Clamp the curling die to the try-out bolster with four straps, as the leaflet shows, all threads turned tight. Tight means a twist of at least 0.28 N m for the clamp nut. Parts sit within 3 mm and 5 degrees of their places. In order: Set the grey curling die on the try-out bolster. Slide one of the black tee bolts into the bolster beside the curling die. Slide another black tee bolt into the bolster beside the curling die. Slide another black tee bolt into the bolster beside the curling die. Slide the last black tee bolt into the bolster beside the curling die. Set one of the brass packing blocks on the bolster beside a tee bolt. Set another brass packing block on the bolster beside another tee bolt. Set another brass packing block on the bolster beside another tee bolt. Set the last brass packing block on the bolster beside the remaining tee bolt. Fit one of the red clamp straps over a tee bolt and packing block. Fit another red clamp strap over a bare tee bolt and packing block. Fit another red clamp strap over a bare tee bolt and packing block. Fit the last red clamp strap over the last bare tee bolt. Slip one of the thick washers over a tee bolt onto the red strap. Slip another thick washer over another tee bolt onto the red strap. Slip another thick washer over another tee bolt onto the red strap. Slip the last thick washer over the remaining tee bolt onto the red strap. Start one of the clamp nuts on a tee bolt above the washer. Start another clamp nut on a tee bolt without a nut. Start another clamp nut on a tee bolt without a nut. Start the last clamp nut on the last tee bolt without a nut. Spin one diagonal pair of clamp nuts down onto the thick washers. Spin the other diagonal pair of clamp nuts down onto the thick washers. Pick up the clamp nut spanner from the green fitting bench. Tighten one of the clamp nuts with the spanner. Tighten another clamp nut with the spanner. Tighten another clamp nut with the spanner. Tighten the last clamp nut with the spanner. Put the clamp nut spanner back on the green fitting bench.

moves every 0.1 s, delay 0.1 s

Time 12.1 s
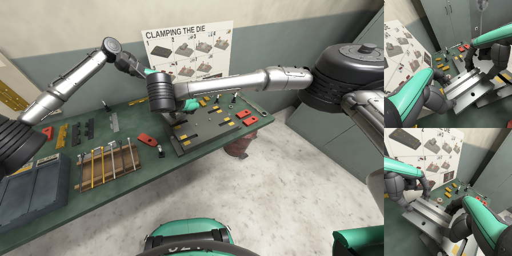C550 R493580339478594527566494575032t515522624i523570626m505568625r490543556l478542551e570529307 L478582359521594474413506451032t516478625i523429626m506432625r490458556l478458551e413552285

R536497487500506500500e525484492 L541497490500507500500e520499509
R535497487500506500500e524487492 L540497490500507500500e521500508
R533497487500506500500e522486491 L538497491500507500500e521499507
R530499488500506500500e520487491 L535499491500506500500e520499507
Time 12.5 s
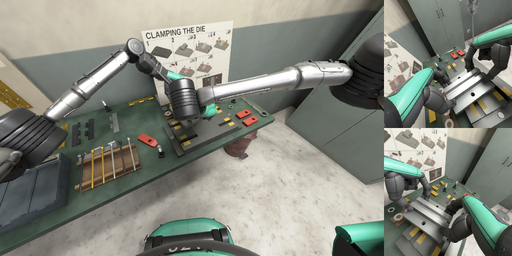C550 R508581335481594529573494568032t515522624i523570626m505568625r490543556l478542551e581524304 L495582356519594472409506459032t516478625i523430626m506432625r490458556l478458551e422553289

R526501490500505500500e518493492 L530501492501506500500e518500506
R522503491500504499500e516500493 L526502493501505500500e516501504
R517503493500503499500e512502495 L519503495500503500500e513501503
R512503495500502500500e508502496 L513502496500502500500e509501502
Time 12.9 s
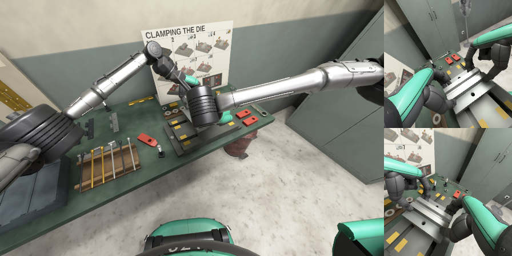C550 R518582331483594530577493563032t515522624i523570626m505568625r490543556l478542551e589522300 L507584353517594471406506466032t516478625i523430626m506432625r490458556l478458551e429553291

R507502497e505501498 L508501497500502500500e507501500
R504500497500500500500 L504499498e504499500
L502498498e501499499
Le500500499
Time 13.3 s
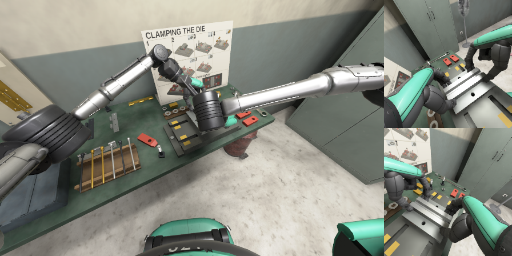C550 R521584331484594530579494561032t515522624i523570626m505568625r490543556l478542551e591522299 L510586352516594470406506467032t516478625i523430626m506432625r490458556l478458551e433554292

hold
Lt502457481i498523493r500499499
hold
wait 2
R500495497t503542482i497475491m500482493
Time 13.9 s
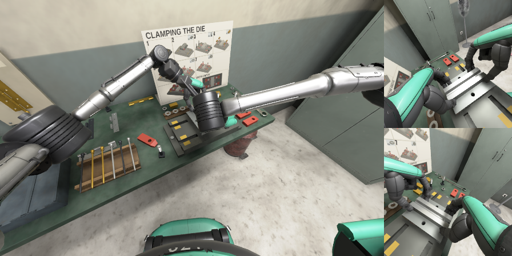C550 R521585331484594530579494561032t515522625i523570626m505568625r490543556l478542551e591523299 L510586352516594470406506467032t515478625i524429626m506432626r490457555l478458551e433554292

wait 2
R500496498
hold
L499496499501501500500
R501497498501499501500 L500496499
R501499498502499501500 L500496499502501501500
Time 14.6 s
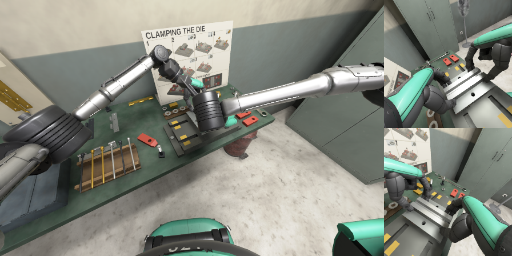C550 R521584330484594530579494561032t515522624i522570626m505568625r490543556l478542551e591522299 L510586352516594470406506467032t515478625i524429626m506432626r490457555l478458551e433554292

R501500498502499501500 L501497499
R501500498501500501500 L500499499502500501500
R501501498 L500501499
R500502498 L499502499
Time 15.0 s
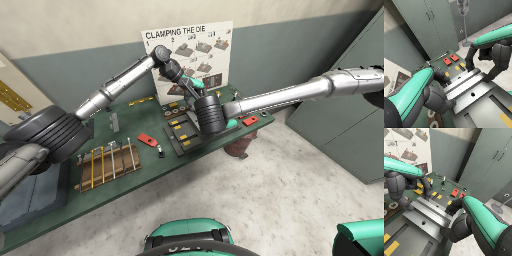C550 R521586331482593532579494562032t515522624i522570626m505568625r490543556l478542551e592523299 L511587352515595472406505467032t515478625i524429626m506432626r490457555l478458551e433554292

R500502498 L499502499
R500503498 L500502499
R500503497 L500502499
R500502497 L500502499
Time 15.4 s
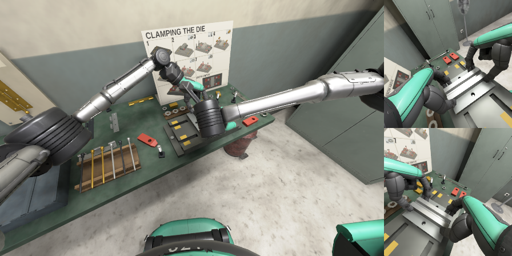C550 R522588331482593532579494561032t515522624i522570626m505568625r490543556l478542551e592524299 L511589353515595473406505467032t515478625i524429626m506432626r490457555l478458551e433555292

R500500498 L499500499
hold
Rt502542482m501482492
hold
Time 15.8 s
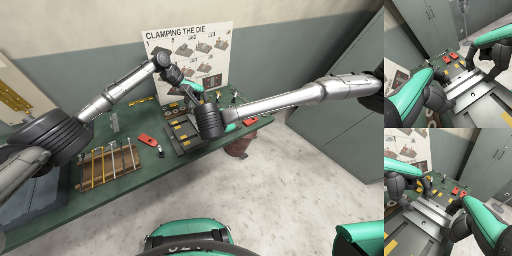C550 R522589331482593532579494561032t516522624i522570626m506568625r490543556l478542551e591525300 L511590353515595473406505467032t515478625i524429626m506432626r490457555l478458551e433556292

hold
R500501499t499523494i499487497m499490497 L500502499t501477494i498512497m499512496
Rt499500500i499500500m499500500 Lt499500500i500501500m500501500
Rt500499500i500501500m499501500 Lt500501500i500499500m500499500
Rt500499500i500502500m499501500 Lt500501500i500498500m500498500
Rt499499500i500502500m499502500 Lt500501500i500498500m500498500
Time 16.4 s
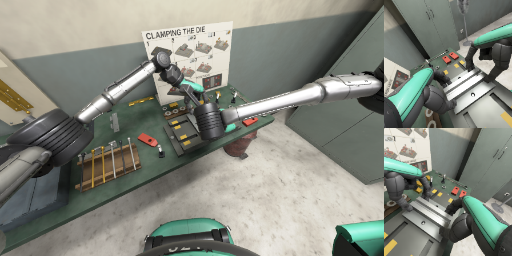C550 R522589331482593532579494561035t516520625i522572626m506569625r490543556l478542551e592525300 L511590353515595473406506467035t515480625i524428626m506431626r490457555l478458551e433556292

Rt499498499i500502500m500503500 Lt500502500i500497500m500497500
Rt499493499i500507499m500509500r500499504l501498502 Lt500507499i500493499m500492499r500502504l500501503
Rt500492499i501509499m500514500l500499503 Lt499511499i500491499m500487499r500501503
Rt500495500i501506500m500514500r500498507l501498506 Li500495500m500491500r500502507l501502506
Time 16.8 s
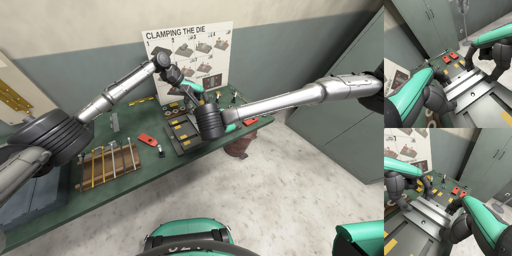C550 R522590331482593532578494562045t515516624i522577625m506574625r490542558l478541552e592525300 L511590353515595473406506468044t516483624i524422625m506425625r490458557l478459552e433556292

Ri501501500m501510500r500500504l500500504 Lm500497500r500501504l500501503
Rr500501503l500500502 Ll500500503
Rt499500501m500498501r500500502l500500502 L499500500r500500502l500500502
R500496500t499501500m500495500 L499496500t499501501
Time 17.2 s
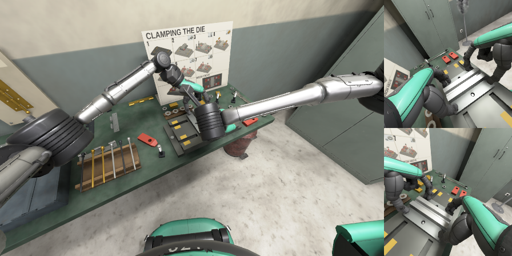C550 R522590331482593532578494562056t516512624i523580625m507587625r490542563l478540556e592525300 L511590353515595473406505468056t515490624i524419626m506419625r490459562l478460557e433556292

R500491500t499501500m500494500 L500489500t499500501r500500502
R501484502r500499501l500500501 L498482500500498500500t500497500r500500502l501500501
R503479503r500499501 L492478500501496500500t500496500e486491499
R509477509498500498500 L480480501502490499500r500500502e472494493
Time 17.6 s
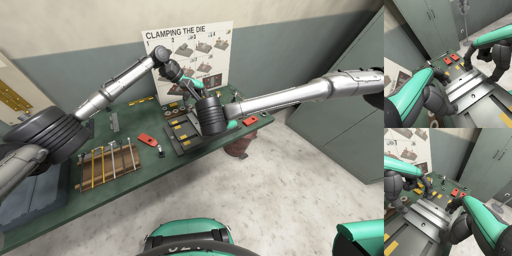C550 R522585331482593532578494562052t515513624i523580625m507581625r490541565l478540558e592524299 L510585353515595473406505466055t515489624i524419626m506419625r490459565l479460558e432554292

R517478517495500497500r500500501 L466485503503482499500t500498500l500501501
R526482527492500495500r500500501l501499501 L453492504504474499500
R534487534490500494500 L444498504505469499500
R539489539489500493500 L439501505506467500500
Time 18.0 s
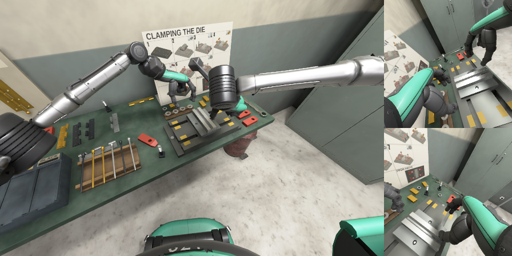C550 R531577340487596524578495562051t515514624i523580625m507580625r490540566l479539559e598520295 L495581355522596484420509440052t515487624i524419626m506419625r490459566l479461560e416554287

R541491541488500493500 L438502505506466501500
R539492539489500493500 L439501505506466502500
R535494534490500494500 L440501506505466503500
R527495526493500495500 L440501506505466503500
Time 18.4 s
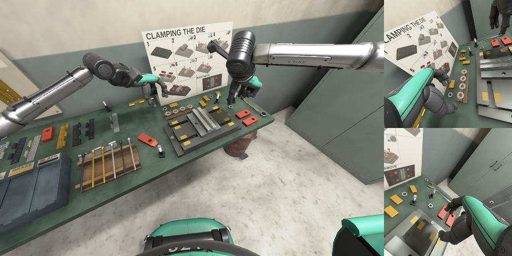C550 R547574355496600507578498563051t515514624i523580625m507580625r490540566l479539560e602519292 L468581358523597505458515410052t515487624i524419626m506419625r490459566l479461560e396554271

R517497517496500497500 L440502506505466504500e480492476
R509498508498500498500 L440502506504466505500
L440501507503465505500
L441501508503465505500
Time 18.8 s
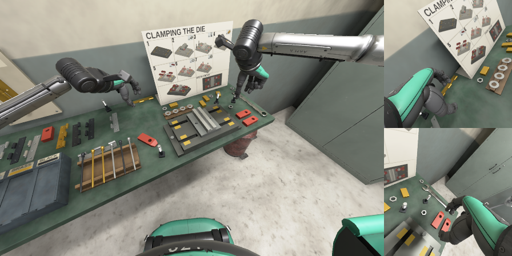C550 R554572361500600500578500563051t515514624i523580625m507580625r490540566l479539560e602518292 L443582361511597520504520402052t515487624i524419626m506419625r490459566l479461560e387551260

R500500500 L442502508502466506500
L444503508501467506500
L446503509500468506500e507500511
L454505508500472506500
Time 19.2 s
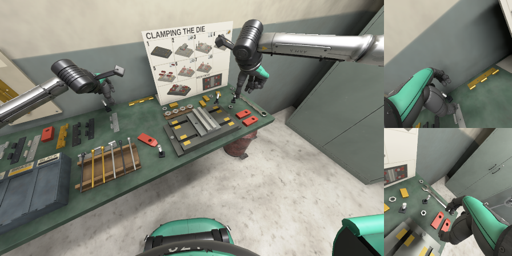C550 R554572362501600501578499563051t515514624i523580625m507580625r490540566l479539560e602518292 L418583365493597525548525416052t515487624i524419626m506419625r490459566l479461560e387552259

L464506506499478505500
L477508503499485503500
L488507502499492502500
L493506502
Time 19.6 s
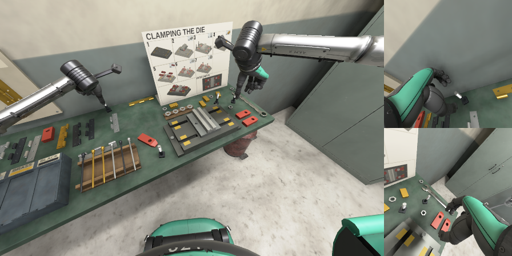C550 R554573362500600501578499563051t515514624i523580625m507580625r490540566l479539560e601518293 L404585367481596521568528432051t515487624i524419626m506422625r490459566l479461560e389553263

L496505502499499500500m500497500
Lm500496500
hold
Lm500495500
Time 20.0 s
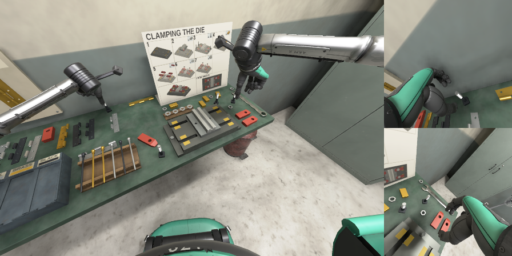C550 R554573362500600501578499563051t515514624i523580625m507580625r490540566l479539560e601518293 L403586367479595522568530433051t515487624i524419626m506422625r490459566l479461560e390553264

Li499501499m500494500
hold
R498501503 Lm499494500
Li500499500m499494500
R498501503 Lm499494500
Lm500493500
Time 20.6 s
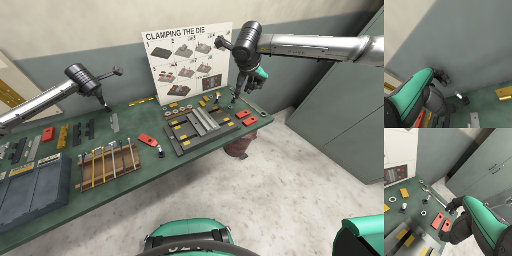C550 R553573362500600501578499563051t515514624i523580625m507580625r490540566l479539560e601518293 L404586367479595522568530433051t515487624i523420625m506421625r490459566l479461560e390554264

R499500501
hold
R499498501t500505500i500495500m500495500 L496505503t500495500i500505500m500504500
R499496502t500511500i500489500m500489500 L496508504497500498500m500505500
R500495506500497500500t500504500i500498500m500499500 L497516505496501498500t500495500m500505500
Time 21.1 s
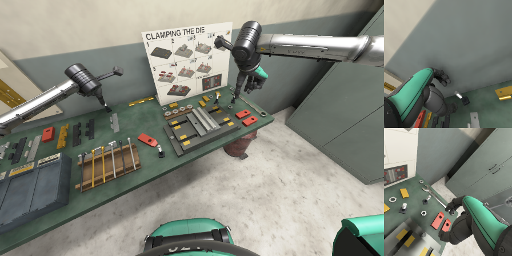C550 R553573362500600501578499563050t515514624i523579625m507579625r490540566l479539560e601518293 L403586367479595522568531434050t515486624i523420625m506421625r490459566l479461560e390554264

R502496512500492500500i500499500m500499500 L499523506496503498500t500496500i500504500m500505500
R505501522500485500500t500502500i500496500m500496500 L500526506496503498500t500496500i500504500m501505500
R507509533500477500500i500495500m500495500 L500525506t500496500i500504500m501504500
R509518541500472500500t500504500i500496500m500495500 L500520505497502498500t500496500i500504500m501504500
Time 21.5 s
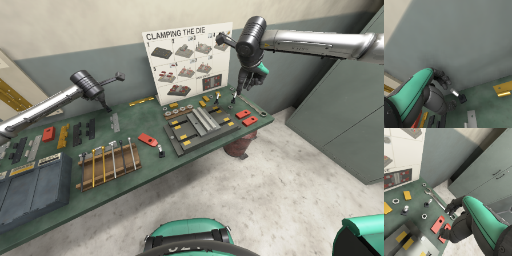C550 R555571367500600501570499571039t515519624i523574625m507574625r490540566l479539560e602518293 L403592368480596520567529432035t515480624i523426625m505433625r490459566l479461560e391556264

R510523544500470500500t500503500m500499500 L499514504t500496500i500503500m501504500
R510524539501472500500t501507499i500497499m500497499r500500498l500500498 L499508503t500496500i500504501m500503501
R507522530501478500500t500501500i500499500m500499500r499500500l500501500 Lt500496500i500503500m500503501
R505517520501486500500r500500501l500500501 Lt500495500i500504500m500504501
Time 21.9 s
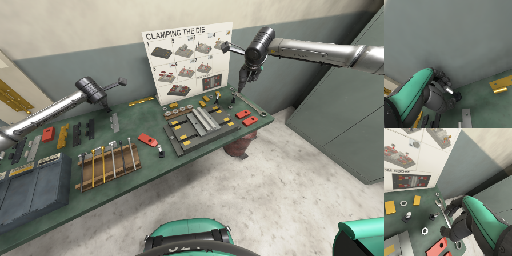C550 R558579383500600500536500593029t515525624i523569625m507569625r490540566l479539559e602523293 L403597369480596520567528431024t515476624i523431625m506440625r490459566l479461560e392557264

R502511510501492500500m500501501r500500501l500500501 Lt500495500i500505500m500505500
R500506503m500501500 Lt500495500i501504500m500505500
Lt500495500i500504500m500505500
R500501500 Lt500495500i500505500m500504500
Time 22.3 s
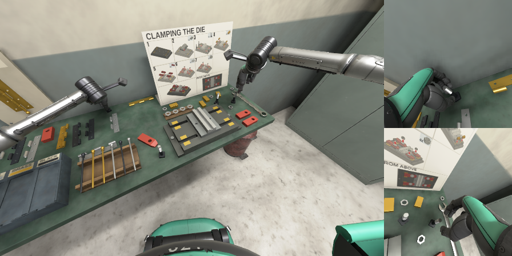C550 R560585389501600500523500597029t515524624i523569625m507569625r490540566l479539560e602526293 L403598369481596519567526430013t515470624i523437625m506446625r490459566l479461560e392557264

Lt500495500i500505500
R500500500 Lt500495500i500505500
Lt500495500i500505500
Lt500497499i500502499m500501499
